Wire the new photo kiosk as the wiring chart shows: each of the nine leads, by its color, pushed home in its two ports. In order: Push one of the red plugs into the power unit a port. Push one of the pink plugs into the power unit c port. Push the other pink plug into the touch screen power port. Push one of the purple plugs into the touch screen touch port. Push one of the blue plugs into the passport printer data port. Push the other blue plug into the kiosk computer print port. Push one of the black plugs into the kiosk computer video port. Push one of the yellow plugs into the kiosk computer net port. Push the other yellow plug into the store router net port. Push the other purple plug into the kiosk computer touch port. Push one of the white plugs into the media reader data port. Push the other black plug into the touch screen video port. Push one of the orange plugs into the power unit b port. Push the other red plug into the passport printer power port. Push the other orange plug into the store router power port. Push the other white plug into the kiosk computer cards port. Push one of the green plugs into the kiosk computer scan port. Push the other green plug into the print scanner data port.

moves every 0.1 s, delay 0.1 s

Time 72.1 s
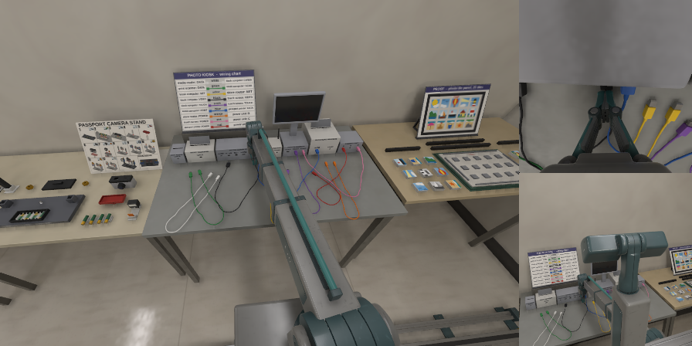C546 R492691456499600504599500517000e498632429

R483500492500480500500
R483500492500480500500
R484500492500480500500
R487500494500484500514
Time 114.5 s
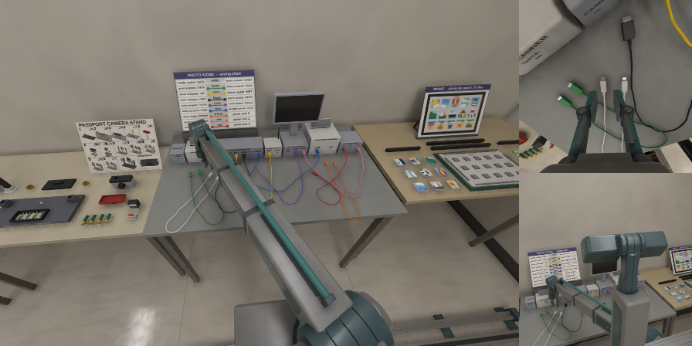C546 R434678436502600503591500459026e447621413

hold
hold
hold
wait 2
R500510500500499500500
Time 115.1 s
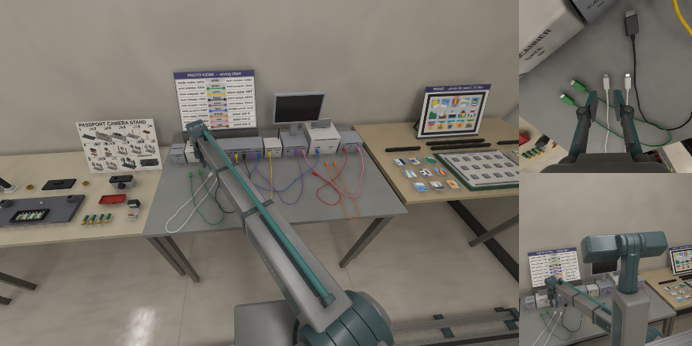C546 R432678435501600504591500458026e445621412

R500521499
R501534499499498500500
R501539500
R501534500
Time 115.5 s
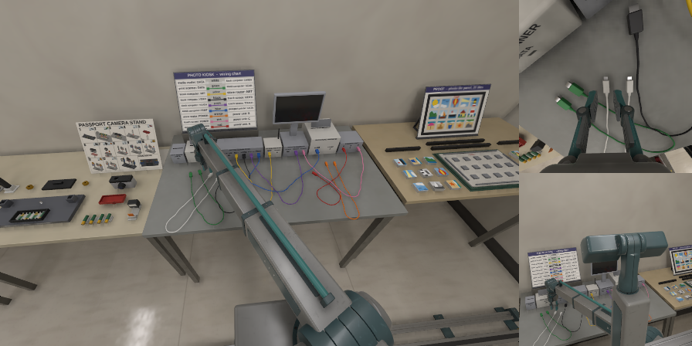C546 R432684435501600503592500460026e445625412

R500525500
R500514500
hold
hold
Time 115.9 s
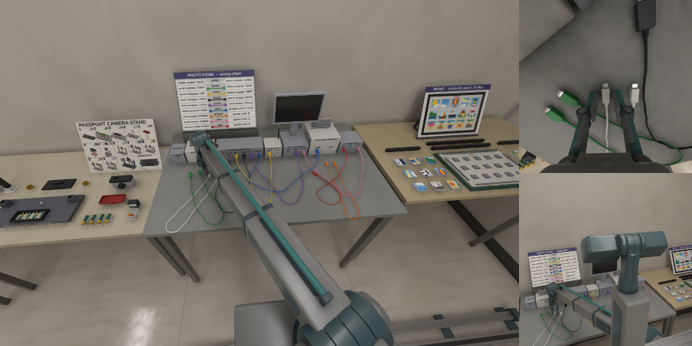C546 R433692435501600503592500460026e445633412

R500500500501500500474
hold
hold
hold
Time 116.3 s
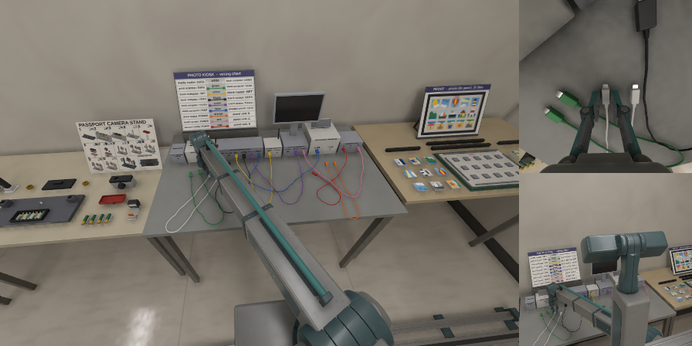C546 R433692435501600503592500460013e445634412

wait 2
R500499500
R500490500
R500480500500499500500
R497471501500496500500
